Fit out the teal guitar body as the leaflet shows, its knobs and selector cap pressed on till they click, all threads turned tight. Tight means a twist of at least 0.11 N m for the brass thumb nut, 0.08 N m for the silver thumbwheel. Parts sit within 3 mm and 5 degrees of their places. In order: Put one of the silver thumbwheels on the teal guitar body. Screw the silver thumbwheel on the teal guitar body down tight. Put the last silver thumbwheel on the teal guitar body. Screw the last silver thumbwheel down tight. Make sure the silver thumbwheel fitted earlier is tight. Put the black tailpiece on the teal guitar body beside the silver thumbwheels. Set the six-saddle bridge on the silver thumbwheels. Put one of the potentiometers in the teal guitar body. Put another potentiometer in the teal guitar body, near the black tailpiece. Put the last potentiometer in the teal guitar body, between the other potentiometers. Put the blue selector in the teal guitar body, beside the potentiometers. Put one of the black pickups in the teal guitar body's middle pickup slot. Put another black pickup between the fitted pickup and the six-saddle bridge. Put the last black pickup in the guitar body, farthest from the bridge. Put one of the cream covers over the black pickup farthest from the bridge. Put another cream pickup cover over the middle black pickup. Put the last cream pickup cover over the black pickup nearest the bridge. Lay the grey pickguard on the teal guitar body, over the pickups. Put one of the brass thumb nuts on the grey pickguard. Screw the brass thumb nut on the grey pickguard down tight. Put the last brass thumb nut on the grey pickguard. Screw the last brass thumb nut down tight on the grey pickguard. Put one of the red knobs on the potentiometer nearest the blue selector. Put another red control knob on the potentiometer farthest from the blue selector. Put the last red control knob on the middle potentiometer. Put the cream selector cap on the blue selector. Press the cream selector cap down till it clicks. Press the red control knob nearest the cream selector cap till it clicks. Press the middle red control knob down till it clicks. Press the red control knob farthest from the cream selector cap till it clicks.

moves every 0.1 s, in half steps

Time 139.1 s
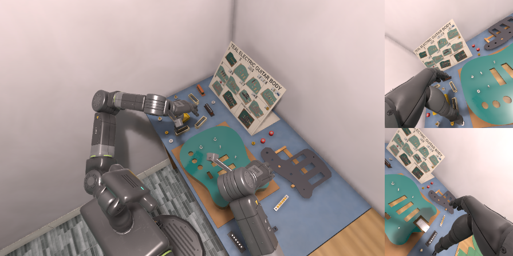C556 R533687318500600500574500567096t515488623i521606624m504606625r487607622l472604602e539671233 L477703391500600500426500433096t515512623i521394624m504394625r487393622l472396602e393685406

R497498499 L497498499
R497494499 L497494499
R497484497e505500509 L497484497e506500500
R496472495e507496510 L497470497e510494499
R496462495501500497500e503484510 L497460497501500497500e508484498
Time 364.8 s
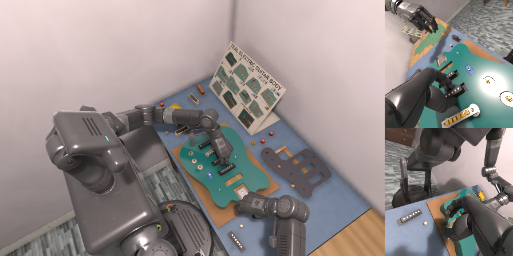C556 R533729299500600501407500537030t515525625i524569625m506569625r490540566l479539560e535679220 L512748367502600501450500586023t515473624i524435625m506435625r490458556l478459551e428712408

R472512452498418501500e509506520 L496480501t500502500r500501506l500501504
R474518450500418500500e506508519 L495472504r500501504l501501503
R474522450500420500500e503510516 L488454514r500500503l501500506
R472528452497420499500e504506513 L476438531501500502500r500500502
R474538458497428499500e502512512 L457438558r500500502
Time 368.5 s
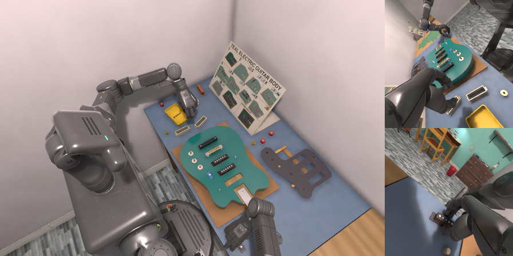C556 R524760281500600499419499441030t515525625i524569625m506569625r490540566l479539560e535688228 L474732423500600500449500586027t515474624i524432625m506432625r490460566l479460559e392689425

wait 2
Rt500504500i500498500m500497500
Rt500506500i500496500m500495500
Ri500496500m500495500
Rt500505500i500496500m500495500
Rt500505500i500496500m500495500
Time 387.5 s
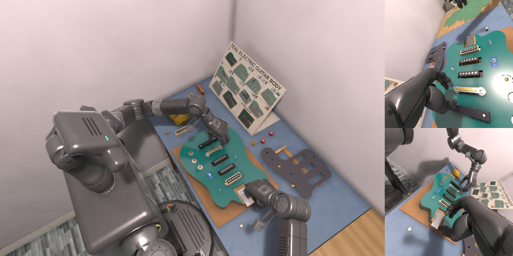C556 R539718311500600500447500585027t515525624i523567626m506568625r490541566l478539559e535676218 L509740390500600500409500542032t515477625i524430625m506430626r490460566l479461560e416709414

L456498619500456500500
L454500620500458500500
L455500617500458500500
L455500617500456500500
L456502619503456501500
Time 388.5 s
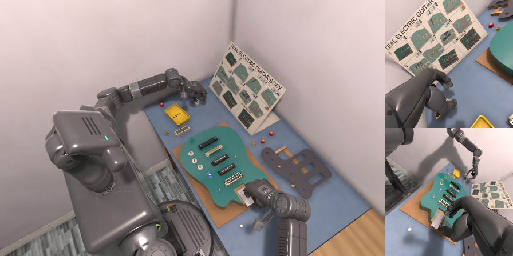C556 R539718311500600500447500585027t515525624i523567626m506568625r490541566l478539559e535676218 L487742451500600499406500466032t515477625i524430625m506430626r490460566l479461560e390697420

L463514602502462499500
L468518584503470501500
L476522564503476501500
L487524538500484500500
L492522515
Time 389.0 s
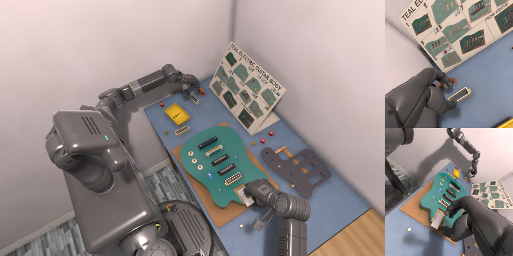C556 R539718311500600500447500585027t515525624i523567626m506568625r490541566l478539559e535676218 L480749472500600499418500443032t515477625i524430625m506430626r490460566l479461560e391697420

L497512503502498499500
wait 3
L499498498
hold
L501498497
hold
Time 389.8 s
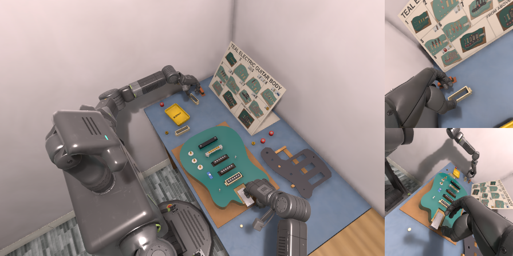C556 R539718311500600500447500585027t515525624i523567626m506568625r490541566l478539559e535676218 L479750473500600500418500442032t515477625i524430625m506430626r490460566l479461560e392698420

hold
hold
L499510498i500499500m500499500
L499522498
L501528496
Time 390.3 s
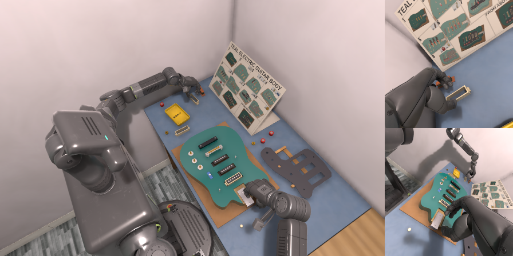C556 R539718311500600500447500585027t515525624i523567626m506568625r490541566l478539559e535676218 L480753472500600500418500443032t515477625i524429625m507429626r490460566l479461560e392699419

L499528498501498502500
L499526498
L501524497
L499516498
L497508499
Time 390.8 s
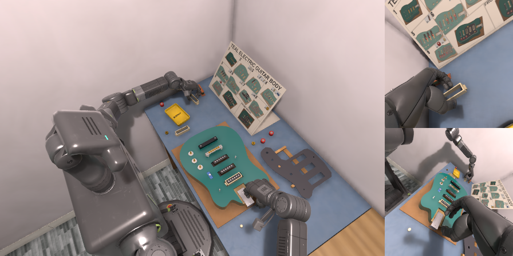C556 R539718311500600500447500585027t515525624i523567626m506568625r490541566l478539559e535676218 L480760472499600500419499442033t515477625i524429625m507429626r490460566l479461560e394702418

L499502498
L499500498
hold
hold
Lt500494500i500505500m500506500
hold
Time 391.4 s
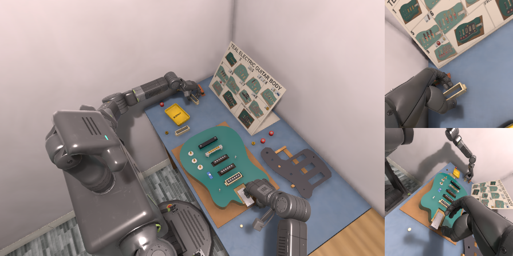C556 R539718311500600500447500585027t515525624i523567626m506568625r490541566l478539559e535676218 L480760472500600500419499442028t515474625i524431625m507432626r490460566l479461560e394702418

Lt500494500i500505500m500506500
Lt500495500i500505500m500506500
Lt500500499i500505500m500506500
Lt500498499i500501500m500502499
Lt501493498i500502499m500502498r500500499l500500499
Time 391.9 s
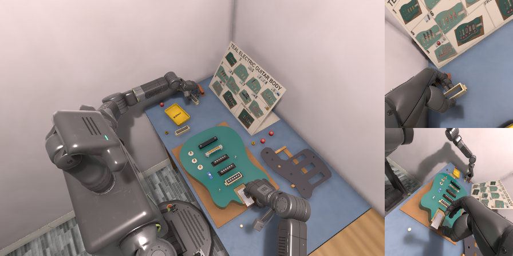C556 R539718311500600500447500585027t515525624i523567626m506568625r490541566l478539559e535676218 L480760472500600500419500442021t515473624i524436626m507437626r490460566l479461560e394702418

Lt501487497i499502499m500503498r500500497l500500497
L499488498t501489498
L501472496i499504499r500500497
L503456489502504499500m499505498r500500497l501499498
L507446475502510499500l501499498
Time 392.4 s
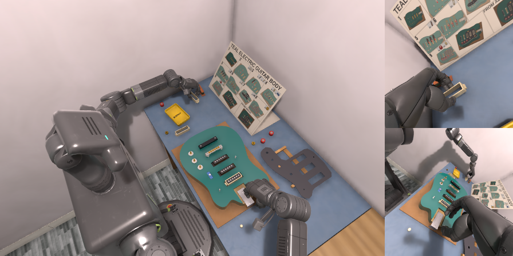C556 R539718311500600500447500585027t515525624i523567626m506568625r490541566l478539559e535676218 L480754471500600501417500443019t515470624i523435626m506436626r490460562l479460556e393701419

L514444451500520500500r500500497l501499498
L523448426501530502500r500500497l500500498
L531456406501538502500
L534466395501542502500r500499497l500500498
L536472388502544499500
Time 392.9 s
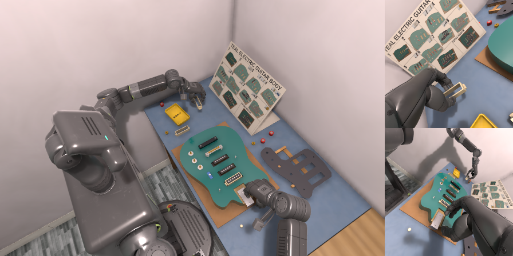C556 R539718311500600500447500585027t515525624i523567626m506568625r490541566l478539559e535676218 L487743451499600502405500468019t515470624i523435626m506436625r490460558l479460553e390697420

L536478388502544499500
L537482385500546500500r500499499l500499498
L538484387500546500500
L538488387502546499500
L537490385502546499500t500492498r499498499
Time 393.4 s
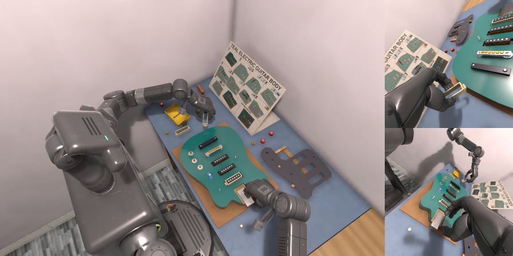C556 R539718311500600500447500585027t515525624i523567626m506568625r490541566l478539559e535676218 L497739418500600505401500514019t515470624i523435626m506436625r490458556l478459551e396700420

L535490386500546500500
L536492388500546500500
L536494388502546499500
L535494386501546497500
L535496386501546497500
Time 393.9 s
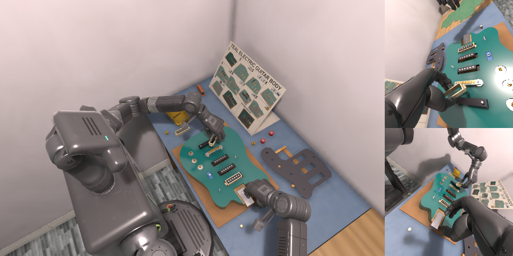C556 R539718311500600500447500585027t515525624i523567626m506568625r490541566l478539559e535676218 L507737388503600506416500554019t515470624i523435626m506436625r490457556l478458551e412706416

L534498389501544497500
L534500390501544497500
L532500397499542498500
L526502410500536500500
L521504426499530498500
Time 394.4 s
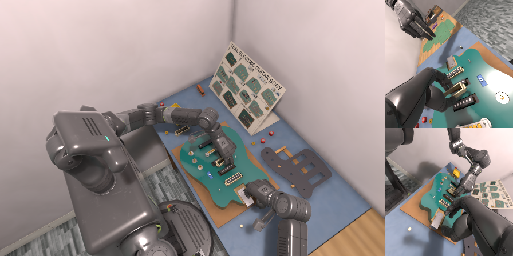C556 R539718310500600500447500585027t515525624i523567626m506568625r490541566l478539559e535676218 L516738361506600505442500582019t515470624i523435626m506436625r490457556l478458551e431710408

L515506447499522498500
L509510468499514498500
L503508484
L498502494500502500500
hold
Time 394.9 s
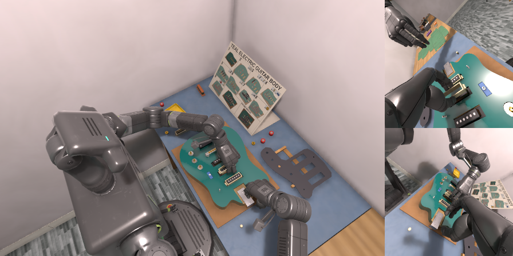C556 R539718310500600500447500585027t515525624i523567626m506568625r490541566l478539559e535676218 L518740354507600504450500587019t515470624i523435626m506436625r490457556l478458551e437711404

hold
hold
hold
L497500503
L495500504
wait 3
L498504501502502499500
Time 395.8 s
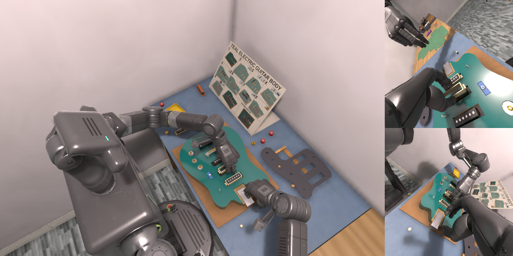C556 R539718310500600500447500585027t515525624i523567626m506568625r490541566l478539559e535676218 L518740354507600504450500587019t515470624i523435626m506436625r490457556l478458551e437711405

L498510501
L498510501502502499500
L498508501t499492498
L498506501
L498506501
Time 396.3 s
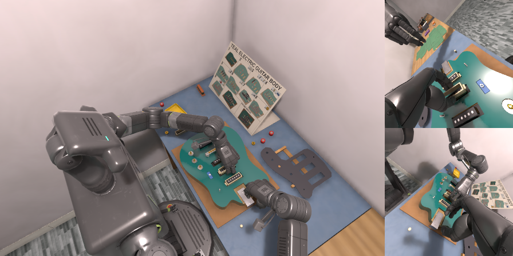C556 R539718310500600500447500585027t515525624i523567626m506568625r490541566l478539559e535676218 L518743355507600506451499587019t514470624i523436626m506436625r490457556l478458551e437712404

L498506501
L499508503500500500500
L499510503499500503500
L501512502
L501512502499500503500
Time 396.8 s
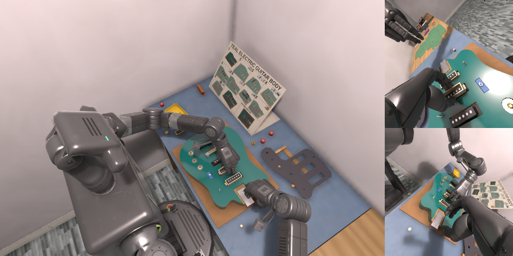C556 R539718310500600500447500585027t515525624i523567626m506568625r490541566l478539559e535676218 L519746355506600505451499587019t514470624i523436625m506436626r490457556l478458551e437713403

L498510501497500505500
L498508501497500505500
L501508502497500505500
L501508502495500506500
L498508501495500506500
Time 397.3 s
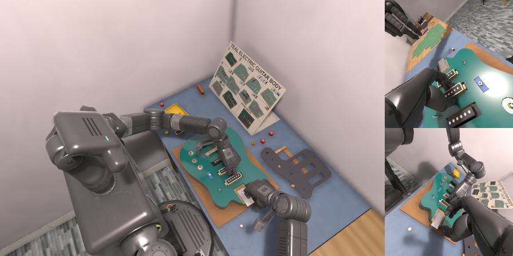C556 R539718310500600500447500585027t515525624i523567626m506568625r490541566l478539559e535676218 L519749355501600503451498587019t514470624i523436625m506436625r490457556l478458551e438713402

L498504501
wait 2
Lt500496499i500502499m500502499
Lt501500500i500501500m500501500
Lt500501500i500499500m500499500
L496500501t500502500i500498500m500498500
Lt500502500i500497500m500497500
Lt500503500i500496500m500497500
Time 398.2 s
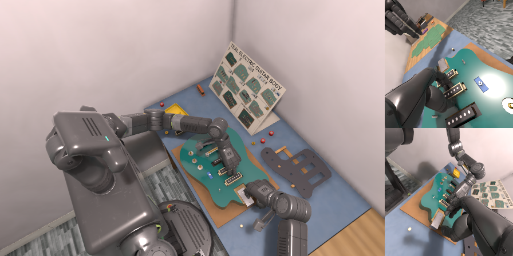C556 R539718310500600500447500585027t515525624i523567626m506568625r490541566l478539559e535676218 L519750355500600501451499587023t514473625i523435625m506435625r490457556l478458551e438713402

Lt500505500i500494500m500495500r500502504l500501503
Lt501505500i500494500m500495500r500501504
L498500501t501504500i500495500m500495500r500502507l501502506
Lt501503500i500496501l501501503
Lt501502500r500500504
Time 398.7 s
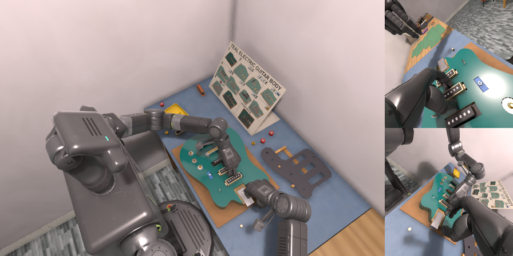C556 R539718310500600500447500585027t515525624i523567626m506568625r490541566l478539559e535676218 L519750355500600501451499587033t515477624i523429625m506429625r490459561l478460555e438713402

L498498501t501500500i501499501m500500501r500501504l500500504
Lt500495499m500501500l500500503
Lt500491498i500502499m500504499r500500499l501500501
L498496501t500490498i499503499r500500497l501499497
L498492501m500503499
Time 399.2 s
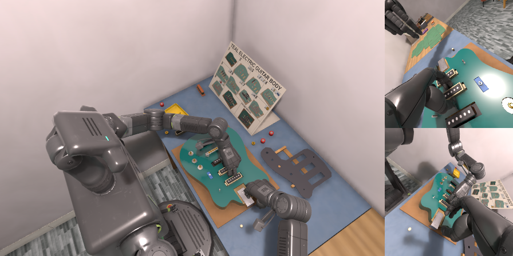C556 R539718310500600500447500585027t515525624i523567626m506568625r490541566l478539559e535676218 L519750355500600501451499587027t515472623i524430625m506430625r490460565l479460558e438713402

L496484501t500505502i500500501m500499501r500500502l500500502
L493478504t500508502r500500502l500501503
L483472518r500500502
L467466536t500503500r500500501
L447468557
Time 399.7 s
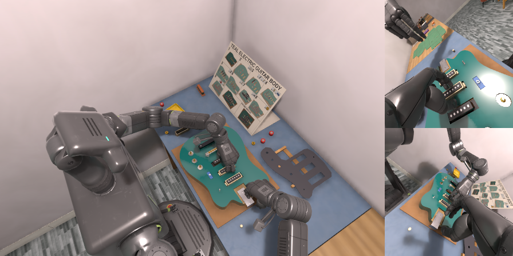C556 R539718310500600500447500585027t515525624i523567626m506568625r490541566l478539559e535676218 L516744359500600501451499587031t515477625i523431626m506430625r490460565l479461559e436711406

L430476577t500499500
L419484589
L415490594498498501500
L413494597
L413498597
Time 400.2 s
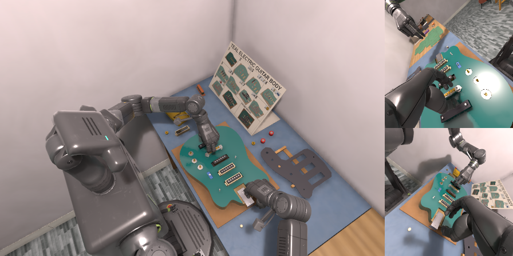C556 R539718311500600500447500585027t515525624i523567626m506568625r490541566l478539559e535676218 L497740380500600501450499587031t515476625i523431626m506430625r490460566l479461559e411704418

L411502597
L413506595
L416510594
L422516590
L430522577
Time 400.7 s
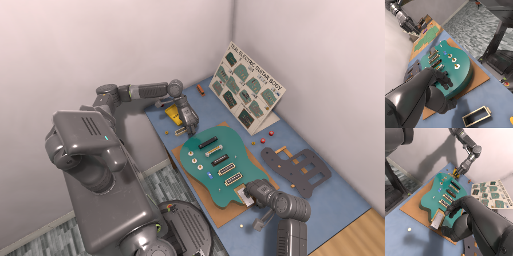C556 R539718311500600500447500585027t515525624i523567626m506568625r490541566l478539559e535676218 L473742408500600500450500587031t515476625i523431626m506430625r490460566l479461559e388691423

L444526560498498501500
L463528541
L481528521
L495520506
L499510498
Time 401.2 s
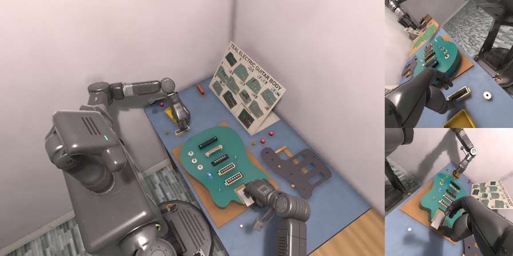C556 R539718311500600500447500585027t515525624i523567626m506568625r490541566l478539559e535676218 L464749418500600499450501586031t515476625i523431626m506430625r490460566l479461559e382689422

hold
L499498498
hold
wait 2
L503498497
hold
